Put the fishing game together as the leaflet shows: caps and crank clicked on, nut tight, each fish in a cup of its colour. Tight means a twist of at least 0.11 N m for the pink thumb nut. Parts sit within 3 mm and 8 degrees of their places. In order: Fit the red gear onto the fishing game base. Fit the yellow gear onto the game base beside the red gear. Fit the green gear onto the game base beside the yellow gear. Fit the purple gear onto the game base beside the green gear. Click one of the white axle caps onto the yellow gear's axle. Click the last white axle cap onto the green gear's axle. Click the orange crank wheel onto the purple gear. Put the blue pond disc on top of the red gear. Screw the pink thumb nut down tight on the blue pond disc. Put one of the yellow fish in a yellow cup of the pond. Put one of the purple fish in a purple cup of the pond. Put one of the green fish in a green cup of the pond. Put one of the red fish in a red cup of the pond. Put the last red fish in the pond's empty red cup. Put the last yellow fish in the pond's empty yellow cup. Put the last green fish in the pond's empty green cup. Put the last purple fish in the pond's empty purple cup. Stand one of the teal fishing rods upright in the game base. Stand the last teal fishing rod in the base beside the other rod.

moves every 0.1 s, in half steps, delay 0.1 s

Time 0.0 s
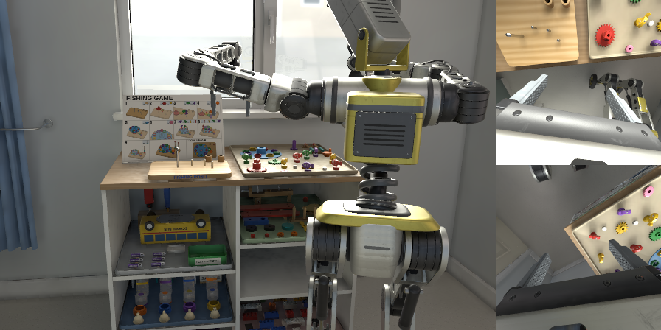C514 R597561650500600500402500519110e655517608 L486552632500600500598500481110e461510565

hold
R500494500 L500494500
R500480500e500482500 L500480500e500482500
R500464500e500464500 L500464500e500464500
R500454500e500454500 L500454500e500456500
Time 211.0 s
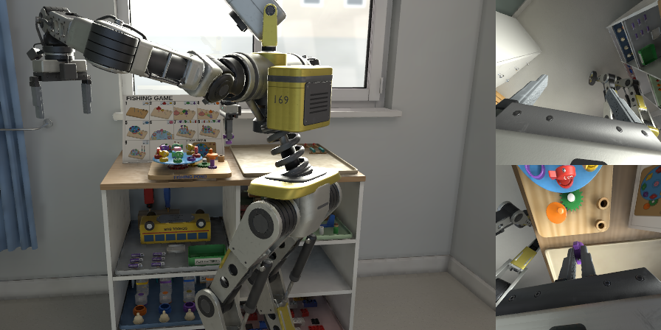C514 R479577661500600500469500595011e548524683 L388537517500600500563500577110e435497464

R401496443499444502500
R409506445499448502500
R418516451501454503500
R440530464501466503500
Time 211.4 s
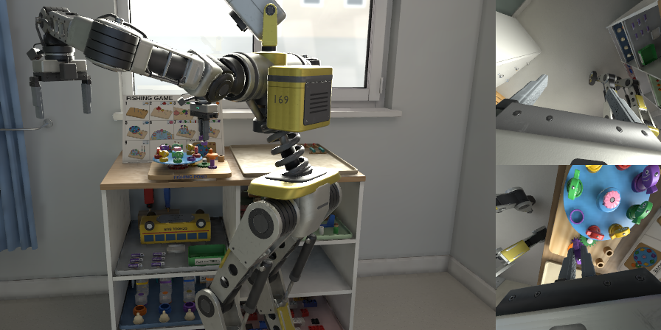C514 R458577648501600500432501573011e523525679 L388537517500600500563500577110e435496464

R465542480499480502500
R485540493
R497526498
R500512500
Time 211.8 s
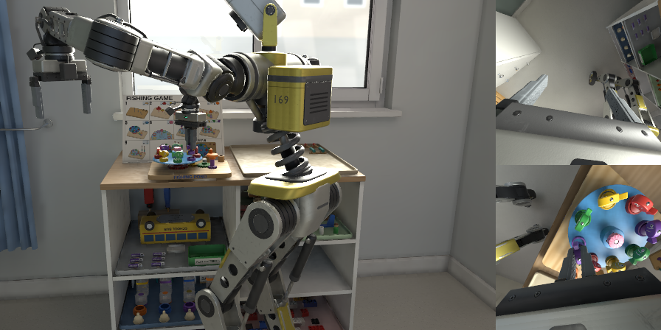C514 R449584643500600499420500560011e514528675 L388537517500600500563500577110e435496464

hold
hold
hold
R502500501500498500500
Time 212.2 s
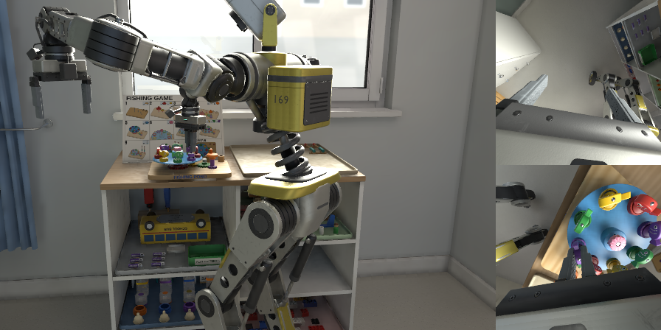C514 R449586643500600500420500560011e514529675 L388537517500600500563500577110e435496464

R502502501
R500506500500498500500
R500508500
R500512500
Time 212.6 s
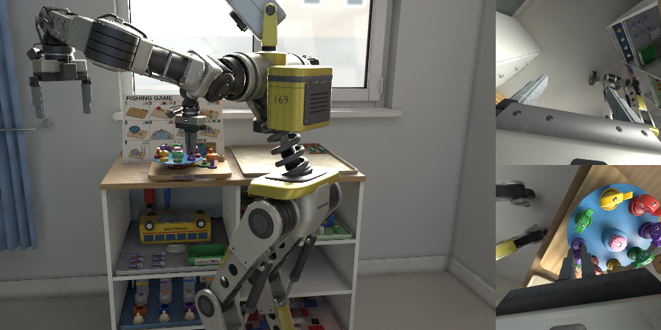C514 R449587643500600499419500559011e514529675 L388537517500600500563500577110e435496464

R500514500
R500512500
R500508500
hold
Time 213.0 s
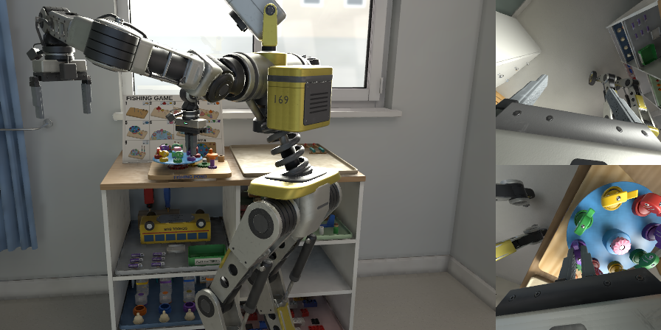C514 R449589643500600500419500559011e514530674 L388537517500600500563500577110e435496464

hold
hold
R500500500500500500516
hold
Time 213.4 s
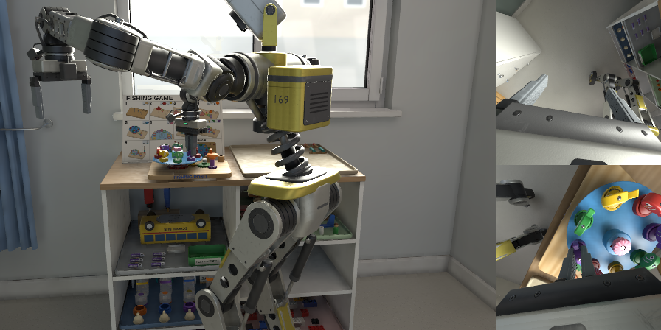C514 R449590643500600500419500559013e514531674 L388537517500600500563500577110e435496464

hold
hold
R500494500
R500480500
R506462506500504500500
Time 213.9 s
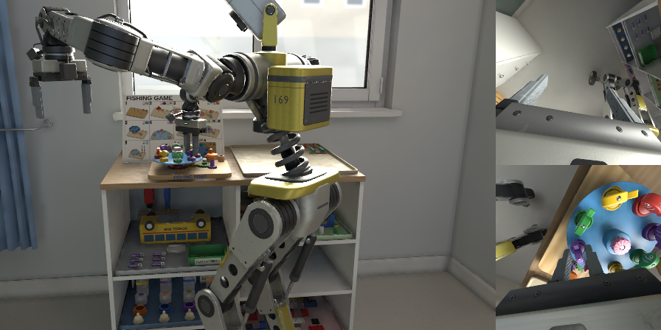C514 R449589643500600500419500559027e514530674 L388537517500600500563500577110e435496464

R520444517500512500500
R544446535500524500500
R566462556502536501500
R584482569501544498500
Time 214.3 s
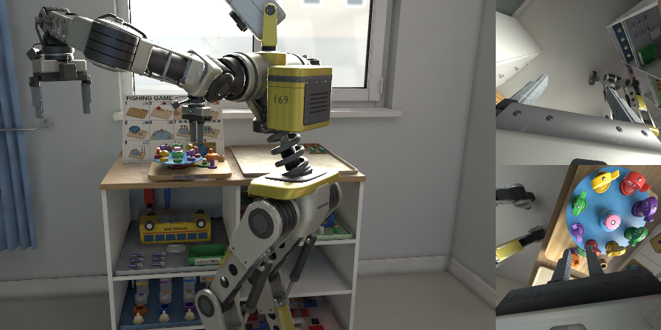C514 R456578648499600500428499569027e519526678 L388537517500600500563500577110e435496464

R591494576501550498500
R593502578500552500492
R595506579502552501500
R598508581503552499500
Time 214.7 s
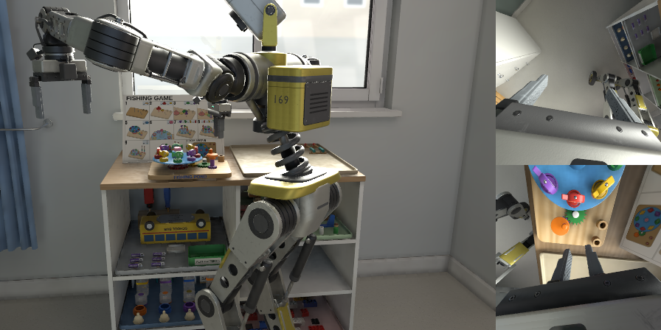C514 R476577665499600501459499591019e543524683 L388537517500600500563500577110e435496464

R600510582501554498500
R601512583500556500500
R603514584502556501500
R602514586502556501500
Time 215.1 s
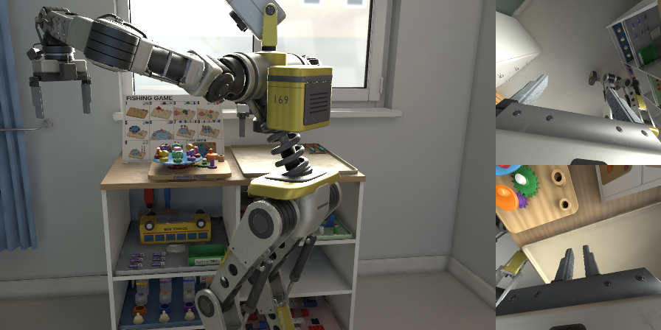C514 R498579683499600502500498600019e567522681 L388537517500600500563500577110e435496464

R602514586502556501500
R602516586502556501500
R603516584503556502500
R605514585503556502500
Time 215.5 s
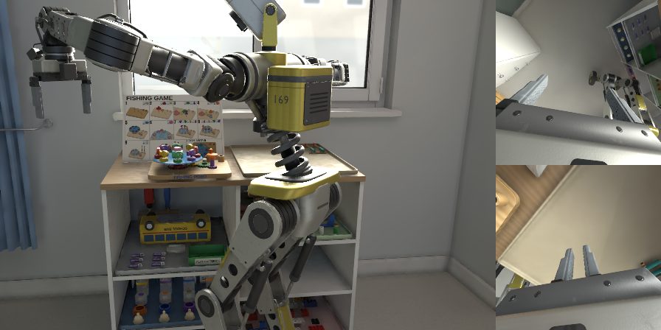C514 R520583702499600503542497591019e585517674 L388537517500600500563500577110e435496464

R604514587502556501500
R602514586502556501500
R601516583501556503500
R600516582502554504500
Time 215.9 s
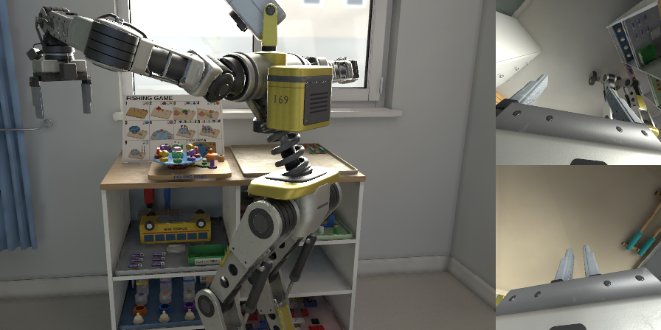C514 R543586721499600505576498565019e592514669 L388537517500600500563500577110e435496464

R598518581503552502500
R590522575503548502500
R579530569502544501500
R565536558502536501500
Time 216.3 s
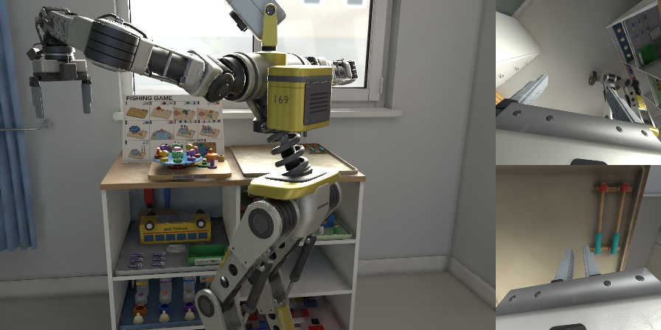C514 R564590738499600506595499531019e591516670 L388537517500600500563500577110e435496464

R547542542502526501500
R528538527502516501500
R509530513e478510512
R501520503
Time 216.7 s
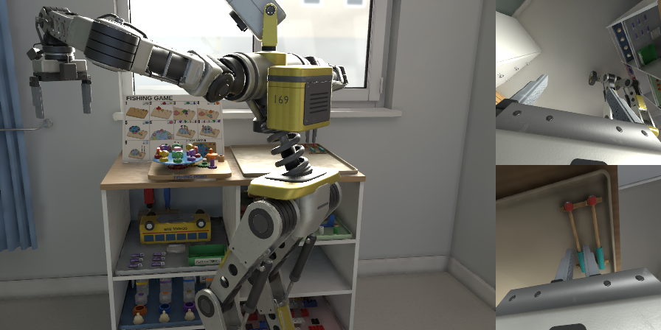C514 R573598747499600507599500513019e583521674 L388537517500600500563500577110e435496464

hold
hold
hold
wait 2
R497500501
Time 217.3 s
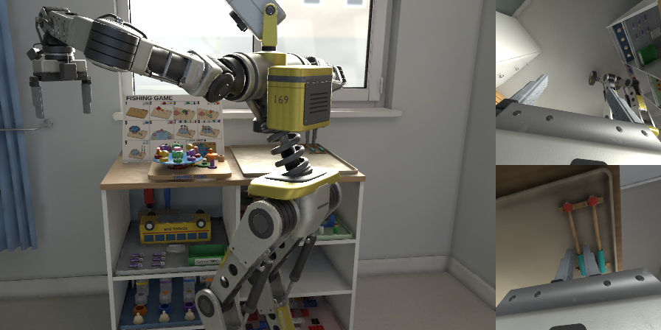C514 R573600747499600507599500514019e582522675 L388537517500600500563500577110e435496464

hold
hold
hold
R500506500
R499514502
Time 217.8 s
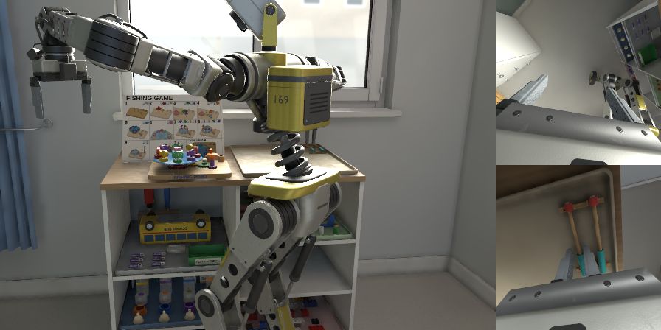C514 R573600747499600507599500514019e582522675 L388537517500600500563500577110e435496464

R499522502
R499524502
R502518501500502500500
R499512502
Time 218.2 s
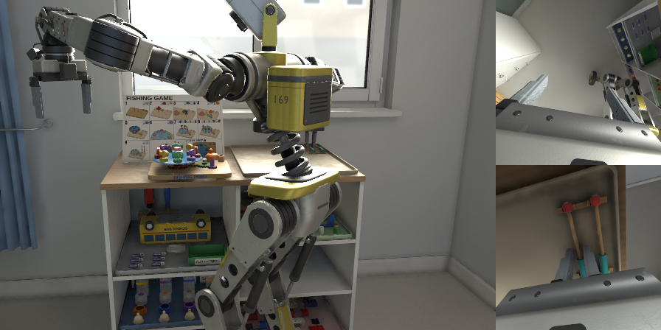C514 R573605747499600507599500514019e580524676 L388537517500600500563500577110e435496464

R500506500
hold
R500500500
hold
R500500500500500500481
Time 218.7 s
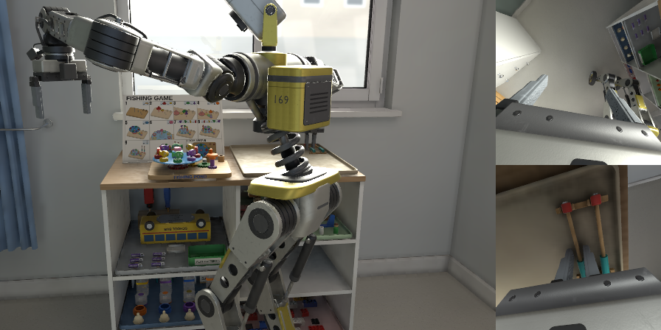C514 R573606747499600507599500513019e579525676 L388537517500600500563500577110e435496464

R500500500
hold
hold
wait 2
R500486500
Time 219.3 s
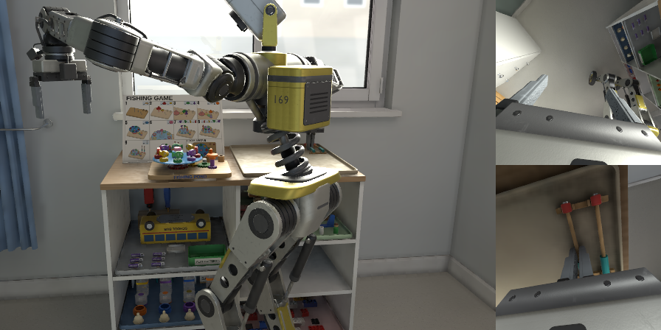C514 R573606747499600507599500513005e579525676 L388537517500600500563500577110e435496464

R496470495499498502500
R476452482495488508500
R450444466492476516500
R423448449490464527500
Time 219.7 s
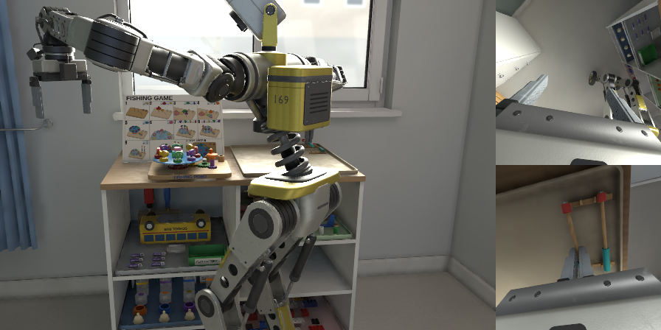C514 R569598745494600505598505519005e582521675 L388537517500600500563500577110e435496464

R402456438491456537500
R389466432491450544500
R383472426493448548500
R380474424499448551500
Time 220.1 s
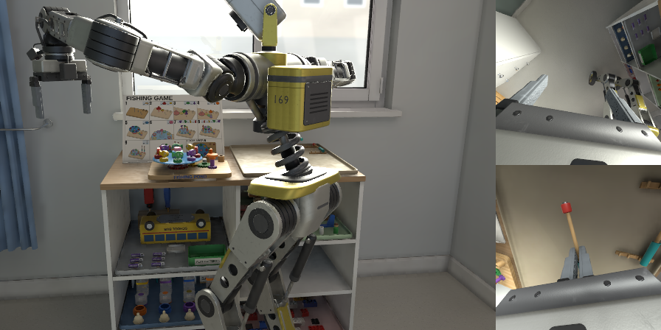C514 R547589731468594492581532549005e589517671 L388537517500600500563500577110e435496464

R377474425504448554500
R374476423508450559500
R372476422513454562500
R374474423517458563500
